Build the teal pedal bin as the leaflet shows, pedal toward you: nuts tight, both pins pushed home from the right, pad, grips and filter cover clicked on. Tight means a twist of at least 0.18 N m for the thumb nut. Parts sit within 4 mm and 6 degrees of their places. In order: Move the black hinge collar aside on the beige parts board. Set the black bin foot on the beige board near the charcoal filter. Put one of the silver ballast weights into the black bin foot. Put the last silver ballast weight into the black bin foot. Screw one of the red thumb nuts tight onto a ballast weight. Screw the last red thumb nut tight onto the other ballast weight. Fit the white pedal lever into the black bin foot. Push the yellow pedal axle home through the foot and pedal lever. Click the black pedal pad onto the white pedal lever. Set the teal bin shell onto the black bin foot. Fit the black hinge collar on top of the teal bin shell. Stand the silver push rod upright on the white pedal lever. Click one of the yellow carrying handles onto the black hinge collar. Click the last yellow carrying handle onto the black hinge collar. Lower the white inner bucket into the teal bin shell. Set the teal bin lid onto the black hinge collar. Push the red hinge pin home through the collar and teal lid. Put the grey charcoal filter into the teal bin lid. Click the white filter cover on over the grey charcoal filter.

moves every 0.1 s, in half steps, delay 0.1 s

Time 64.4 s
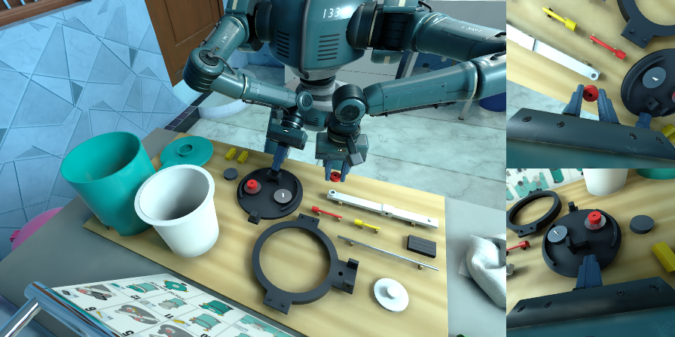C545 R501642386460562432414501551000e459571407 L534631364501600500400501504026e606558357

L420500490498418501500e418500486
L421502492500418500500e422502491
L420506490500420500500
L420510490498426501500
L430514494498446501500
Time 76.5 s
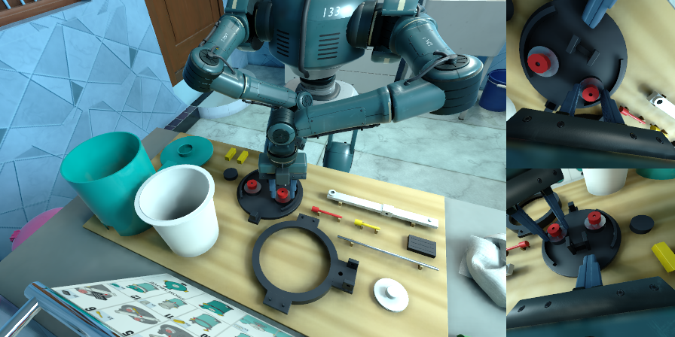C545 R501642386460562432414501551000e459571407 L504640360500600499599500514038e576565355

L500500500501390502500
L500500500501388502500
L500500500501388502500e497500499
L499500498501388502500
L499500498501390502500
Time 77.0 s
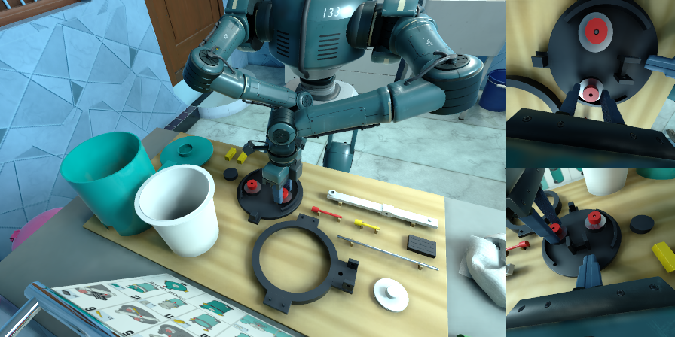C545 R501642386460562432414501551000e459571407 L504639360500600499537501593038e576565355

L499502498501390502500e497498499
L500502500501390502500
L500500500501388502500
L500500500501388502500
L499502498501390502500e497500499
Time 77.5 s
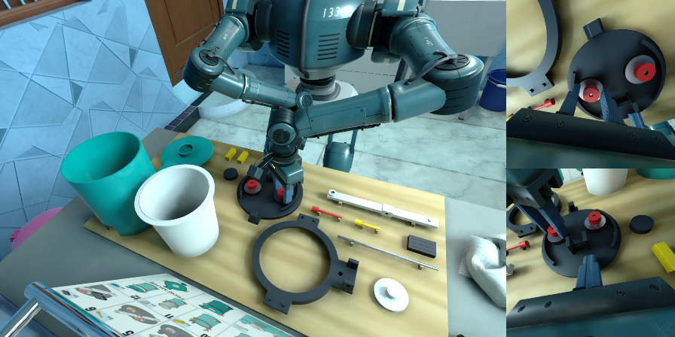C545 R501642386460562432414501551000e459571407 L504639360500600498437501578038e577565355

L499502498503390501500
L500500500503388501500
L500500500500388500500
L500500500500390500500e497496499
L500500500501390502500
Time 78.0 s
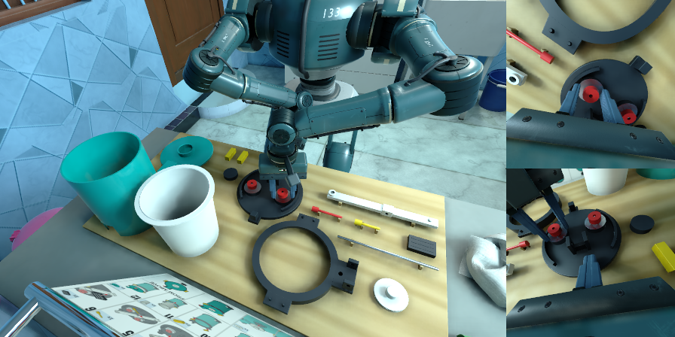C545 R501642386460562432414501551000e459571407 L505639360500600499401500484038e576565355

L499500498501390502500
L499502498501396502462
L499502498500436500500
L500500500500478500500
L497500499500496500500
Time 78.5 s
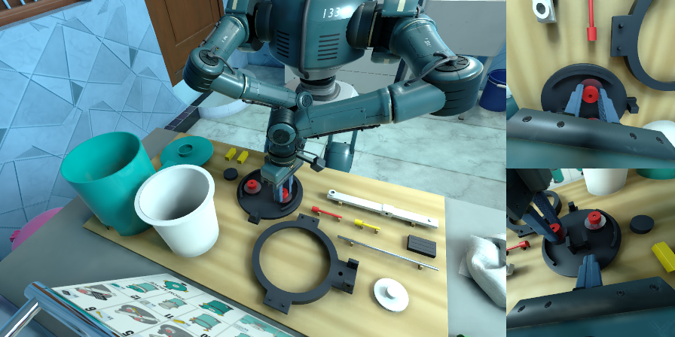C545 R501642386460562432414501551000e459571407 L505640360500600499436499423027e577565355

hold
hold
L497500499500548500500e497494499
L497500499500594500500
L497500499499610498500
L500500500499612498500
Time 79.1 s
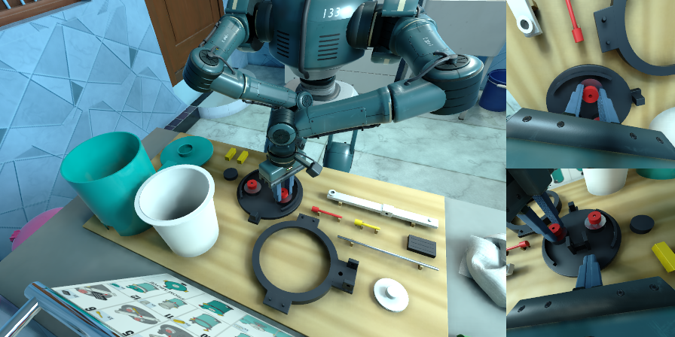C545 R501642386460562432414501551000e459571407 L505640360500600499409499459027e577565355

L500500500499612498500
L500500500499612498500
L500500500498612496500
L500500500498612496500e497494499
L502500499498612496500
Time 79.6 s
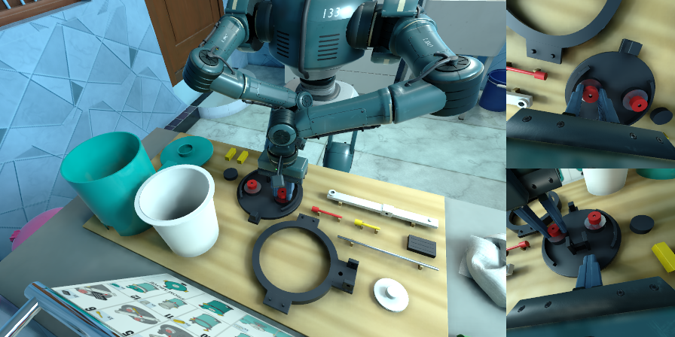C545 R501642386460562432414501551000e459571407 L504640360499600499420500560027e577565355

L502500499498610496500
L502500499496610497500
L502500499496610497500
L503500496496612497500
L503500496496612497500
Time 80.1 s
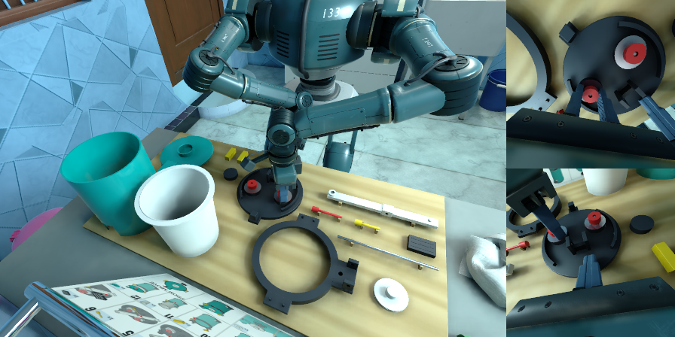C545 R501642386460562432414501551000e459571407 L504640360500600500512500599027e576565355

L503500496497612499500e497494499
L503500496497610499500
L502500495497610499500
L502500495497610499500
L502500495497612499500
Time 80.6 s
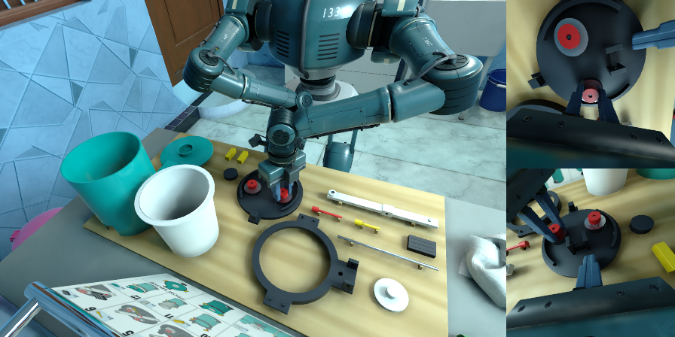C545 R501642386460562432414501551000e459571407 L504640360500600500593500538027e576565355

L500500496497612499500
L500500496497610499500
L500500496497610499500
L500500496497610499500e497494499
L500500496497612499500
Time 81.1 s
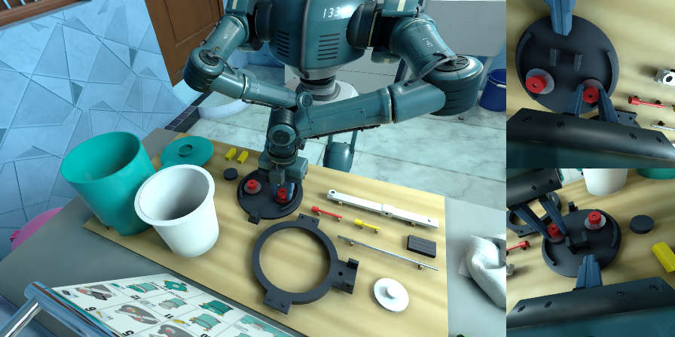C545 R501642386460562432414501551000e459571407 L505640360500600500579500438027e577565355

L498500496496612500500
L498498496496604500512
L498498496497564499500
hold
hold
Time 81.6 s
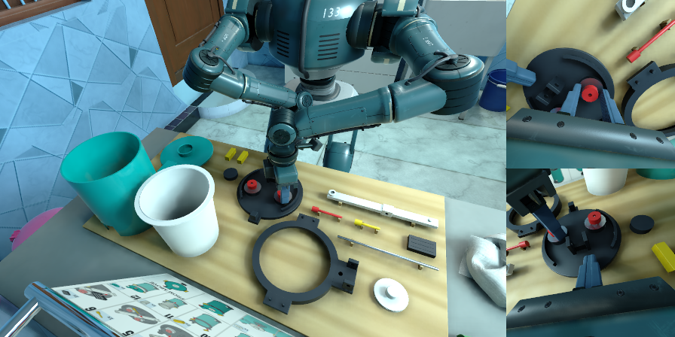C545 R501642386460562432414501551000e459571407 L504639360500600499509499400039e576565355

hold
hold
L500502500500454500500
L499504498501406502500e497498499
L499502498501390502500
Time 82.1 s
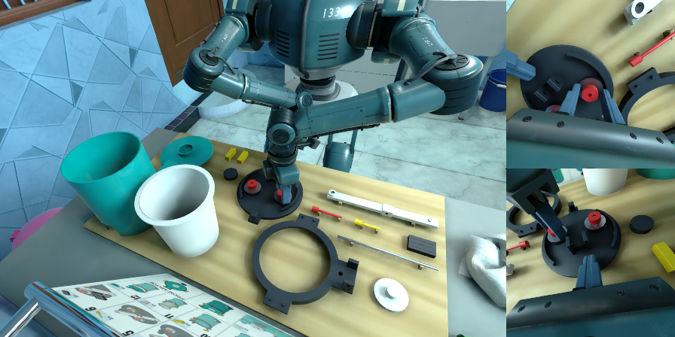C545 R501642386460562432414501551000e459571407 L504640360500600499542499409039e576565355

L500500500501390502500
L500502500501390502500
L500502500500388500500
L499500498500390500500e497496499
L500500500501390502500
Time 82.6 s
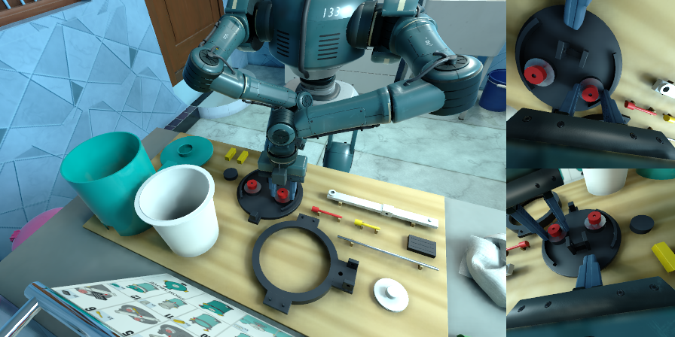C545 R501642386460562432414501551000e459571407 L504640360500600498600500492039e576565355

L500500500501388502500
L500502500501388502500
L499502498501388502500e499498498
L499500498501390502500
L499500498501388502500
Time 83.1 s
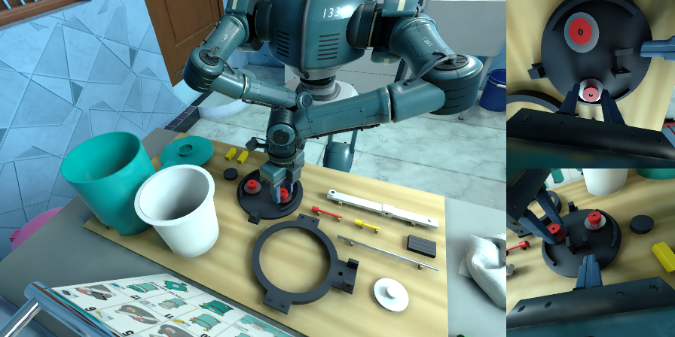C545 R501642386460562432414501551000e459571407 L504640360500600499556501583039e576565355

L500500500501390502500
L500500500501390502500
L500502500501390502500e497498499
L500502500500388500500
L499500498500388500500
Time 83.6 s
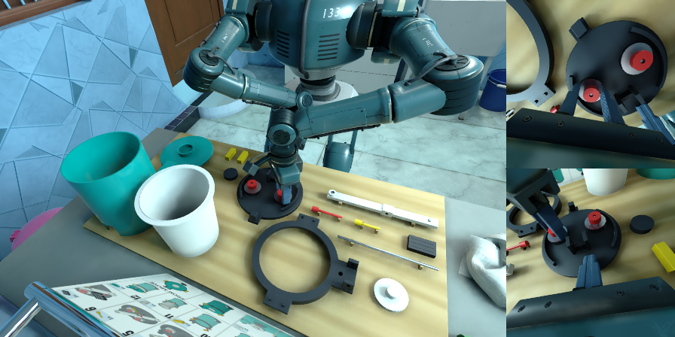C545 R501642386460562432414501551000e459571407 L505640360500600499455501589039e576565355

L499500498501390502500
L500502500501388502500e499498498
L500500500501388502500
L499500498501390502500
L499502498501390502500
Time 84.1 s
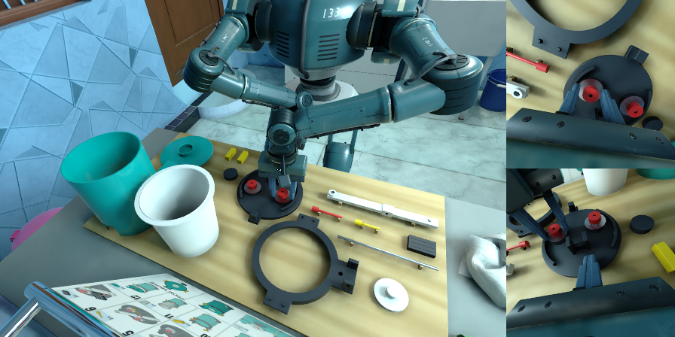C545 R501642386460562432414501551000e459571407 L504640360500600499400500505039e577565355

L500502500500390500500
L500500500500388500500e497496499
L498500501501396502461
L499500498501434502500
hold
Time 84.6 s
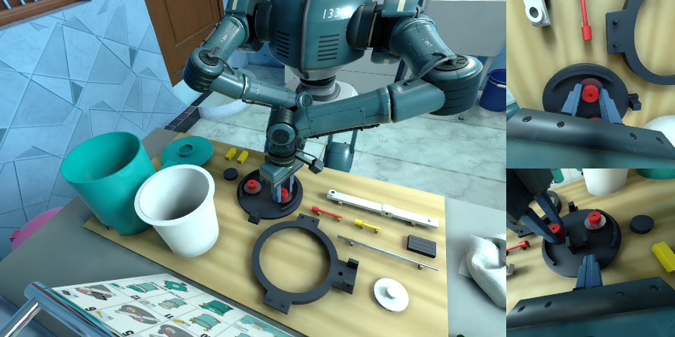C545 R501642386460562432414501551000e459571407 L504640360500600499435499424027e576565355

hold
hold
hold
L499500498500546500500
L499500498499592498500
L499500498499608498500
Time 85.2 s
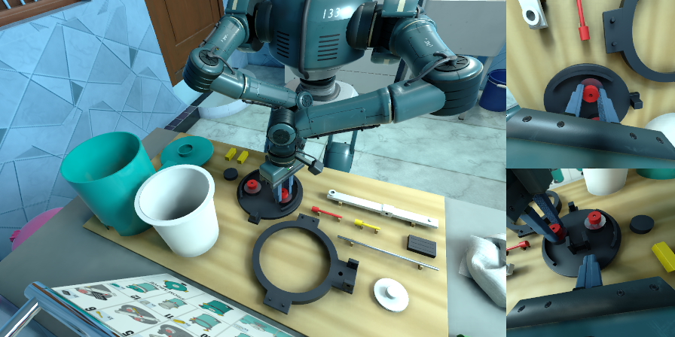C545 R501642386460562432414501551000e459571407 L504640360500600499414499450026e577565355

L499500498499610498500
L499500498499610498500e496494500
L501500497499608498500
L501500497498610496500
L501500497496610497500
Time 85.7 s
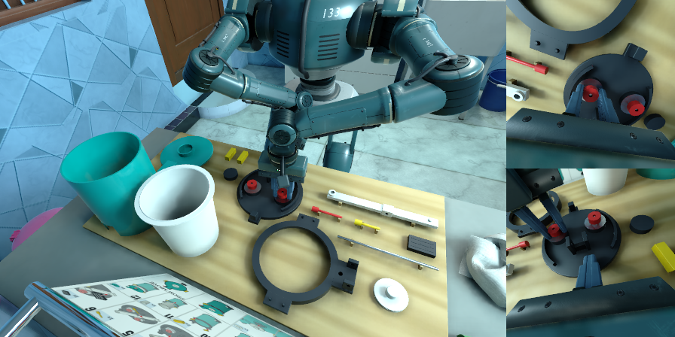C545 R501642386460562432414501551000e459571407 L504640360499600499413500549026e577565355

L501500497496608497500
L501500497498610496500
L501500497498610496500
L501500497498608496500
L501500497497608499500e497494499
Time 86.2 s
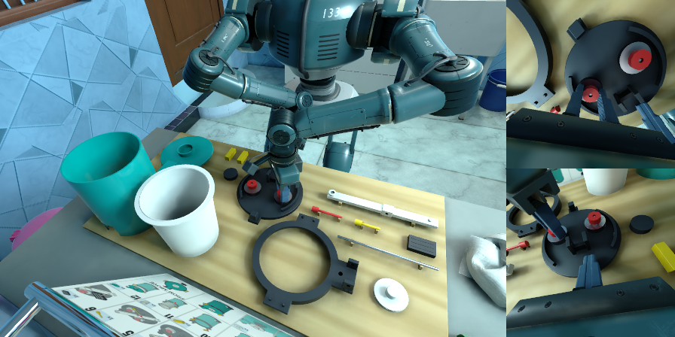C545 R501642386460562432414501551000e459571407 L504640360500600500498500600026e577566355

L501500497497610499500
L501500497496610497500
L501500497496610497500
L501500497497610499500
L501500497497610499500
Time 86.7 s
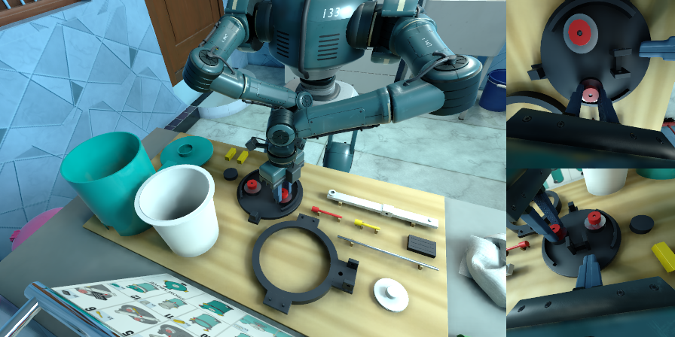C545 R501642386460562432414501551000e459571407 L504640360500600500585500552026e576565355

L501500497497610499500
L501500497497604499500
L500500500500574500500
L500500500500540500500e497494499
L501500502500522500500
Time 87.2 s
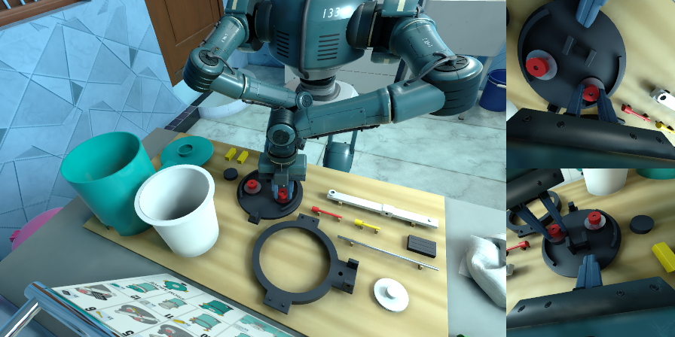C545 R501642386460562432414501551000e459571407 L504640360500600498598500480025e576565355

L501500502500514500500
L501500502502510499500
hold
hold
L500500500
L501500497500502500513
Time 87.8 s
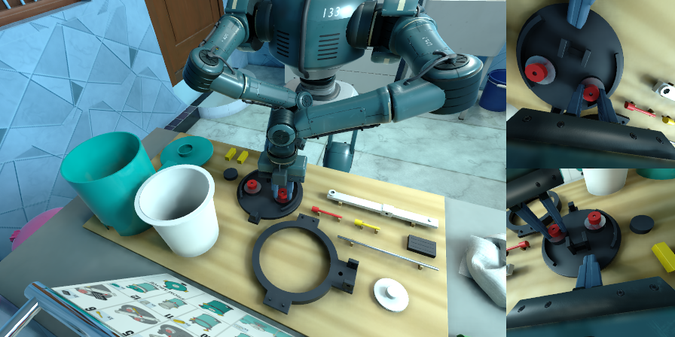C545 R501642386460562432414501551000e459571407 L504640360500600499597500474025e576565355

hold
hold
hold
R499508503 L499498498
R501492506 L499480498
R500474509 L504460498500498500500
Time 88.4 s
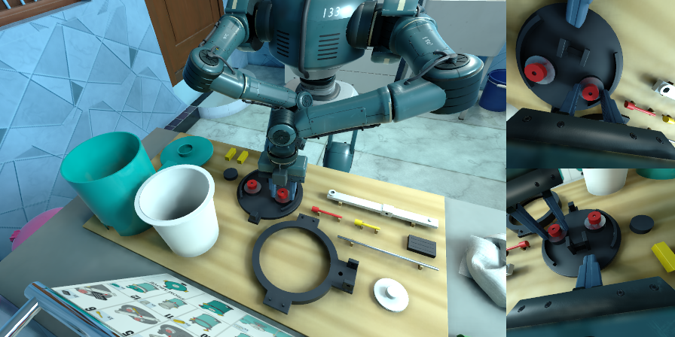C545 R501642387460562432414501551000e459571407 L504639359500600499596500474038e577564355

R490452507505494497500 L524450495500486500500
R477448507513486494500 L551454491502470499504
R452458501528474489500 L576468483502448499500
R433470499543460484500 L591488481500432500500
R424480499549452483500 L596504478500426500500
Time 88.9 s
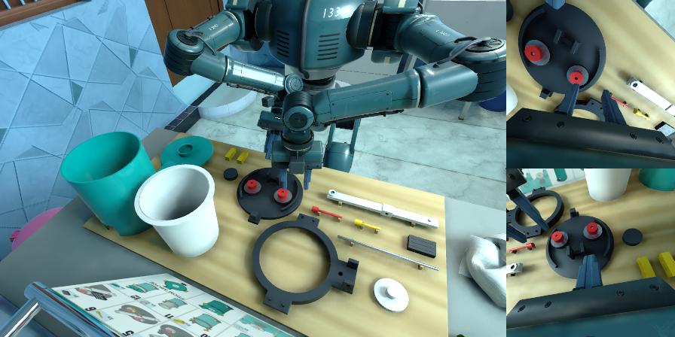C545 R493631387475575438407499538000e436553420 L517628357500600499600500503042e593558355

R422490500549452487500e401420630 L594512479502426499500e588498513
R428494497547456491500e448432599 L586516481502430499500e579500517
R431494495542458495500 L578516482502436499500e574502520
R431496495542460500500e480488541 L576516483500440500500
R425496496544458503500e479522521 L580518481500436500500
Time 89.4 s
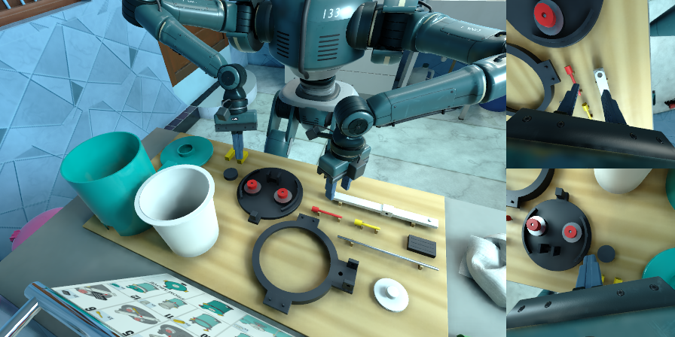C545 R473628386501596471400500496000e420539444 L542632352500600500577500564042e616559360

R423496497543458506500e485532505 L582520481500438500500
R428496499531468505500 L576518483502454499500
R445494497518480505500 L562514486502474499500
R468496498508490503500 L534508492500488500500
L510504497
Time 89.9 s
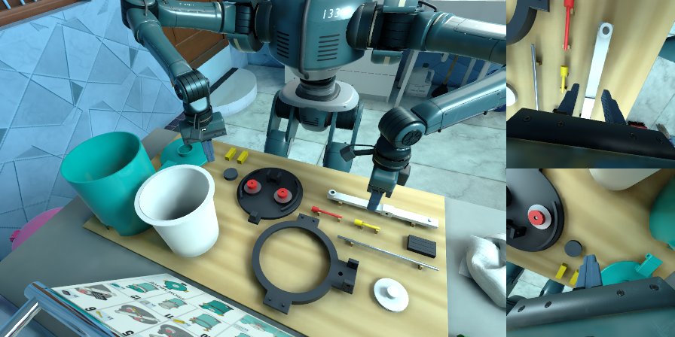C545 R455626385501600499405501468000e417544446 L561636348500600500543500590042e631561368

R498502501
hold
hold
hold
L499510503
L501520502
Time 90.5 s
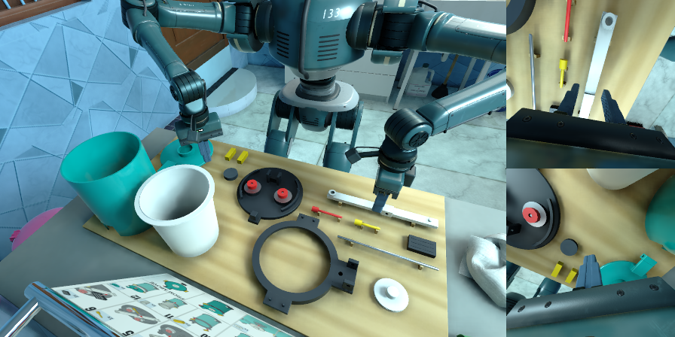C545 R454626385501600499405501468000e417544446 L561636347500600500543500590042e631562368

L501526502
L500526500
L500520500
L500512500
hold
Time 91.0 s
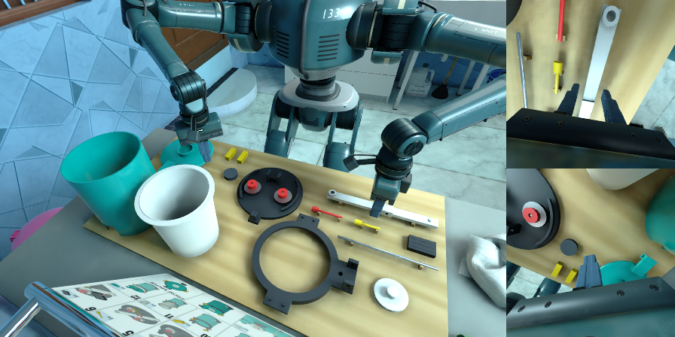C545 R454626385501600499405501468000e417544446 L561642348500600500543500590042e630564367

hold
L500500500500500500460
L500500500500500500460
L500500500500500500464
hold
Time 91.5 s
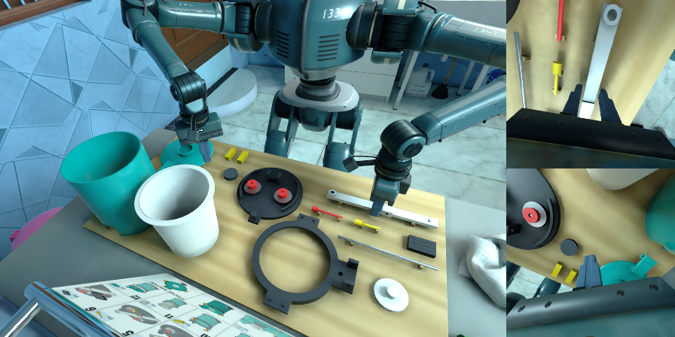C545 R454626385501600499405501468000e417544446 L561643348500600500543500590022e630564367

hold
hold
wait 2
L500482500
L496462502500498500500
L475450508500486500500
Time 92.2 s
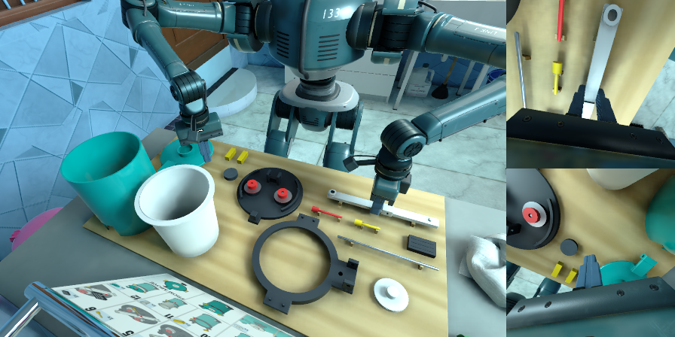C545 R454626385501600499405501468000e417544446 L561640348500600500543500590021e630563368

L449448518500470500500
L428458526499450498500
L415470530500434500500e423476464
L407482534500428500500
L407490534500428500500
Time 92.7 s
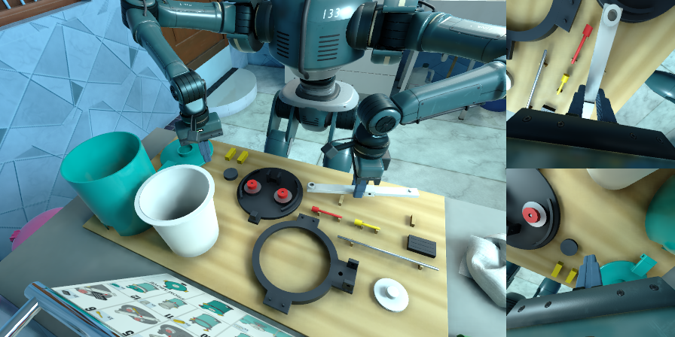C545 R454626385501600499405501468000e417544446 L544629354500600500501500600021e614557359

L407496534501428502500
L407498534501426502500
L406500534500426500500
L406502534500426500500
L406504534500428500500e399498502
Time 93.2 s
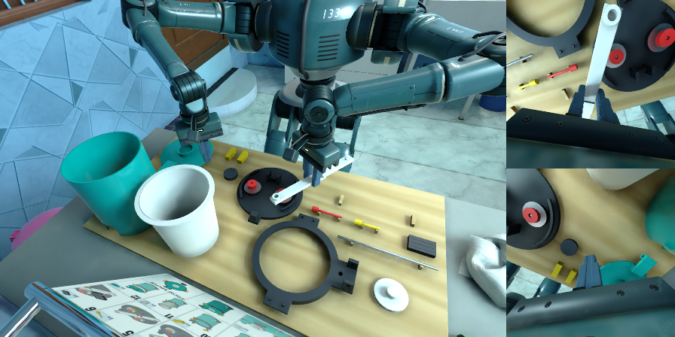C545 R454626385501600499405501468000e417544446 L518628363501600500437501577021e587558354

L409508533500434500500
L422512527498454501500
L442514522499476503500
L468508511501490502500
hold
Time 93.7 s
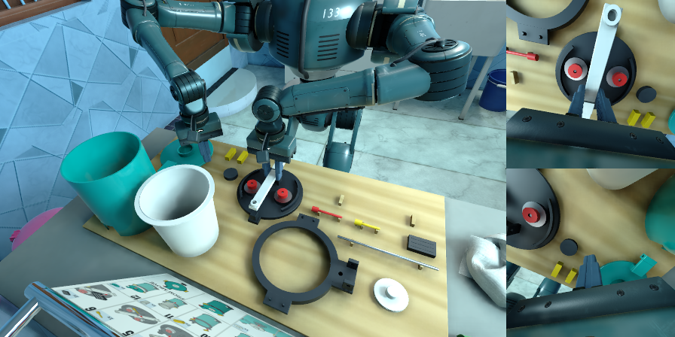C545 R454626385501600499405501468000e417544446 L497631370501600500410501543021e568559357

hold
hold
hold
hold
L500506500498498501500
L501512502496498502500
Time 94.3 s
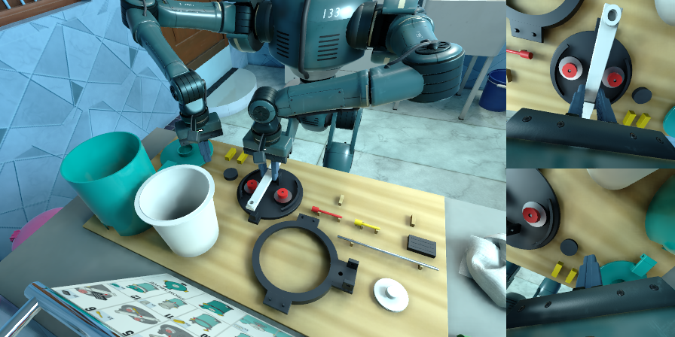C545 R454626385501600499405501468000e417544446 L496632370501600500409501543021e568559357

L501514502
L502516499
L500522500
L500528500
L500522500
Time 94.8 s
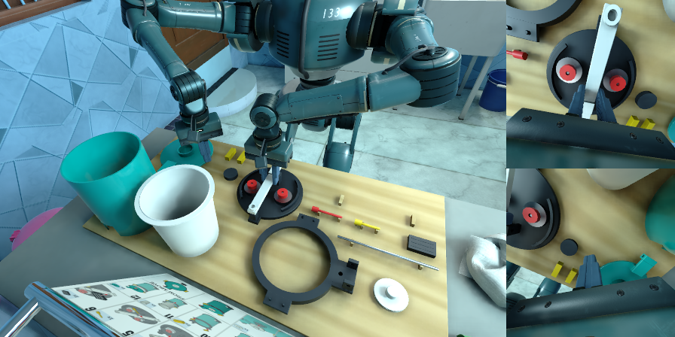C545 R454626385501600499405501468000e417544446 L497637370500600499409501542021e567562357

L500512500
hold
hold
L500504500500500500509
hold
L500502500498500501512
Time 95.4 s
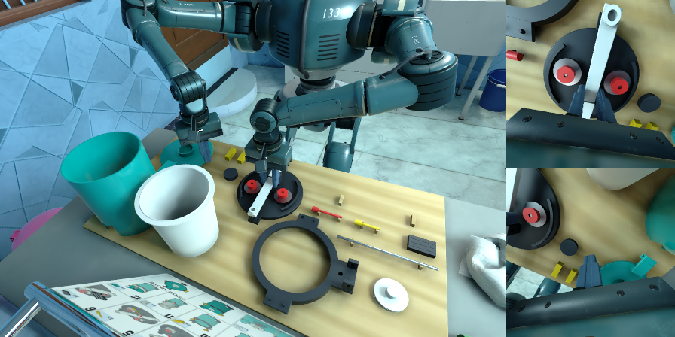C545 R454626385501600499405501468000e417544446 L497639370500600499409501542021e567563357

hold
hold
hold
L502496499
L502478499
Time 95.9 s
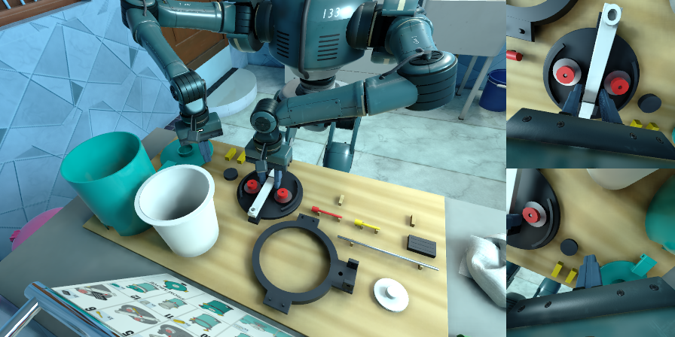C545 R454626385501600499405501468000e417544446 L497639370500600498409501542033e567563357

L504458498500496500500
L522448485500482500500
L545452469502466499500
L568468456502442499500
L579490448500424500500e585482492
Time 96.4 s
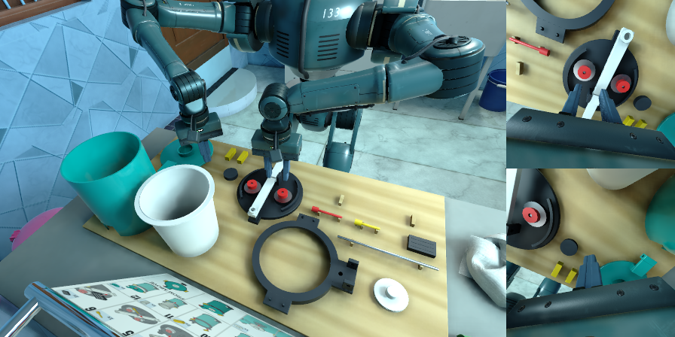C545 R454626385501600499405501468000e417544446 L506627364500600499401501517033e578557355

L585506446500416500500
L587516445502414499500
L584522444502414499500
L582524445500414500500
L585526446500414500500
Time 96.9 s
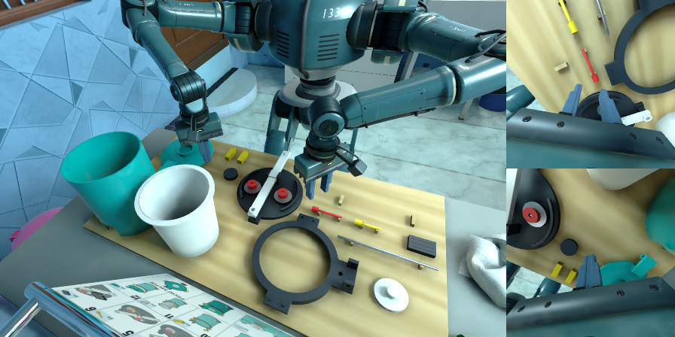C545 R454626385501600499405501468000e417544446 L530631349501600499421500439033e601558356

L583526447500420500500e565508515
L572522452500442500500
L557516461500466500500
L533510477500484500500
hold
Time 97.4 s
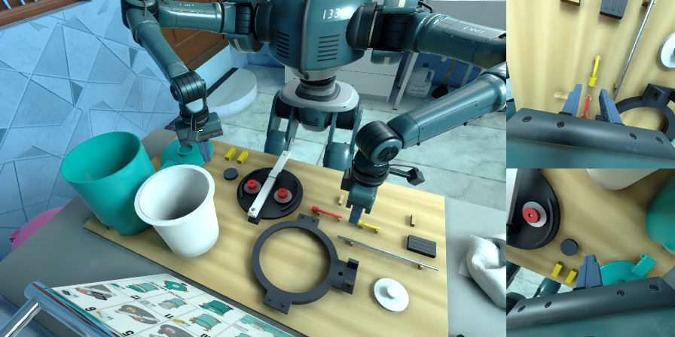C545 R454626385501600499405501468000e417544446 L547637338500600500457500410033e615560360

hold
hold
hold
hold
L500510500
L500522500
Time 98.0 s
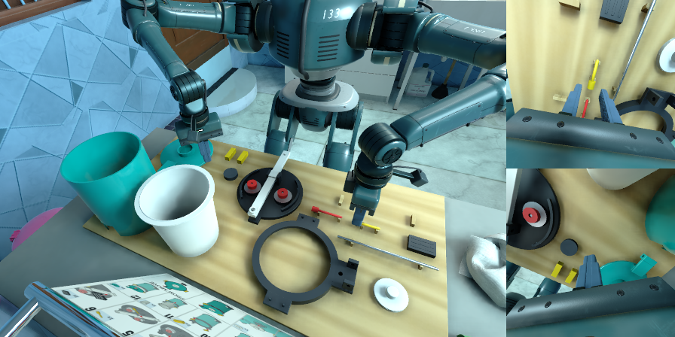C545 R454626385501600499405501468000e417544446 L547637338500600500457500410033e615560360

L500530500500502500500
L500528500
L500520500
L500512500
hold
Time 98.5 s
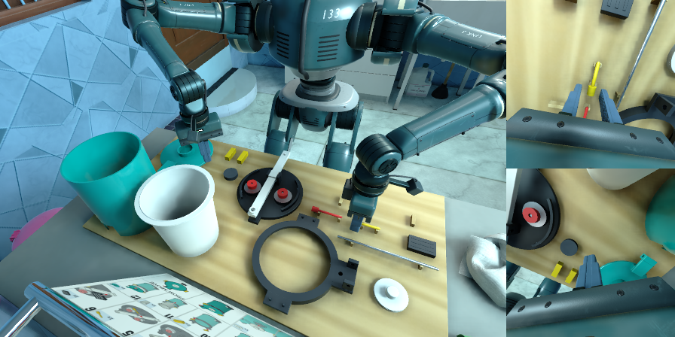C545 R454626385501600499405501468000e417544446 L547643338500600500456500410033e614563359

hold
L500500500500500500467
hold
hold
hold
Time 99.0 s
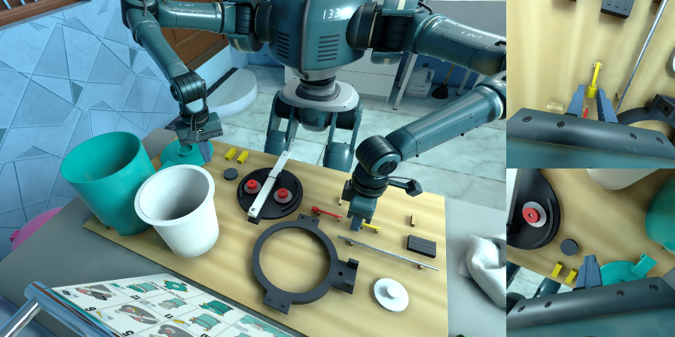C545 R454626385501600499405501468000e417544446 L547644338500600500456500410014e614563359

hold
hold
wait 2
R482512500495494498500 L498480501
R467526500484486494500 L492460506
R473544500472474487500 L470448521502500499500
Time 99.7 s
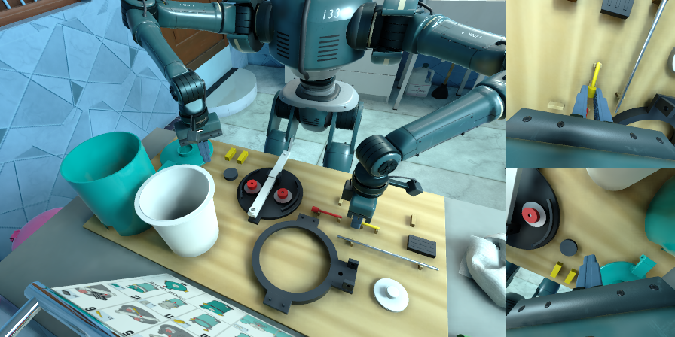C545 R451628385502600496406501465000e414547450 L547641338500600500456500410012e614561359

R491550495463466482500 L446448540505500497500e459470489
R501540493464468482500 L424458554509500496500
R509522491472472483500 L411472565513498494500
R523518482473472482500 L405482570514498493500
R536520474473470477500 L405488570514500493500
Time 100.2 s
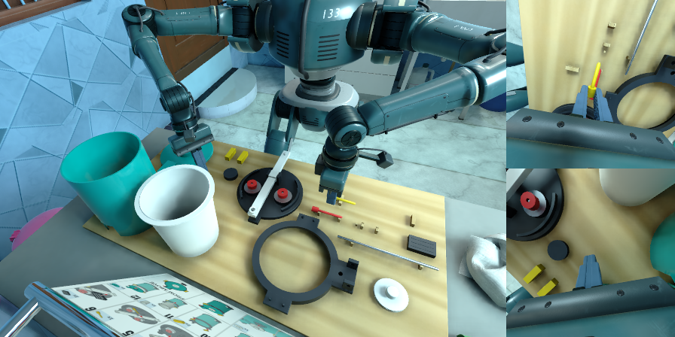C545 R450637383523593470420500440000e408558462 L528630352504600508457509410012e595557355

R552512466469462468500 L407490569513500494500
R565500460466456461500 L411490568511500495500
R571490459466454457500 L411492565511500495500
R573482463468452453500 L411494565513500494500
R568480467474460459500 L410502566513498496500
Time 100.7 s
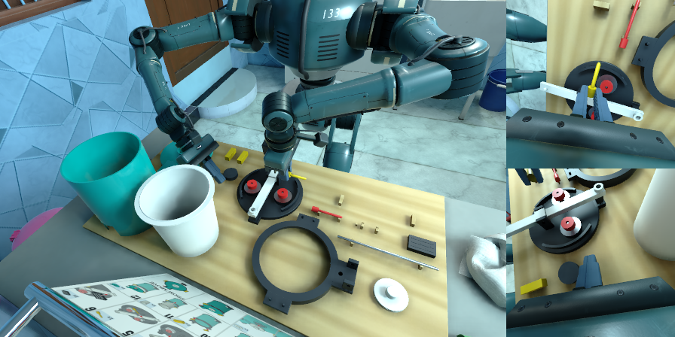C545 R466638373564567463449502414000e409577459 L502627370511598519458522412012e567559357

R557480470483474470500 L409510569512498497500
R539486479492486484500 L422524560509500496500
R516494492 L445540542
L468548522
L488548508
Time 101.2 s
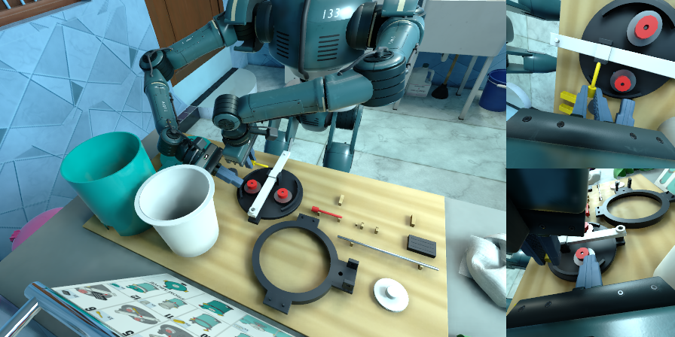C545 R477635368581550469464501407000e413585454 L482633385515595527459531414012e547566365

L498534501
hold
hold
hold
hold
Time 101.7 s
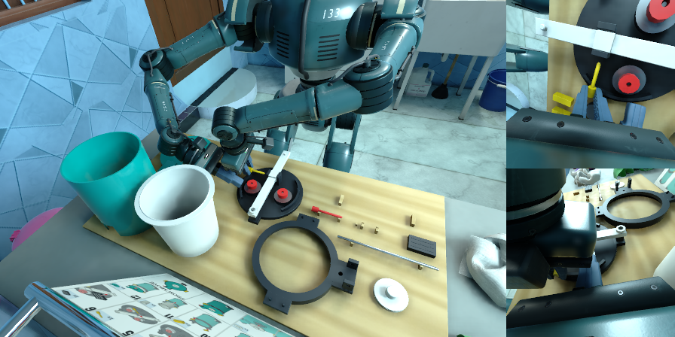C545 R477635368581550469464500407000e413585454 L481639385514595527459530414012e546569366

R499510498
R497518499498500501500
R500516500 L500502500
R499512498
R500510500
